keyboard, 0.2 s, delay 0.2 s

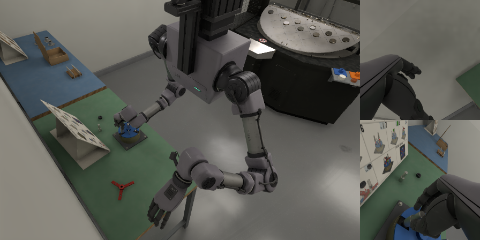R -315 1057 928, 0 100 2, -68 -1 74, 18, tips 15 29 125, 22 62 126, 5 64 125, -12 41 58, -27 39 53. L -14 784 324, 0 100 0, 73 0 68, 96, tips 15 12 123, 26 -105 124, 5 -106 125, -16 -106 122, -40 -102 103. Base. Camera 1193, 4 72 69, 100 -5 0

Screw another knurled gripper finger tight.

R> d1 s2 q24 index 0 -1 -1 ring 0 0 1
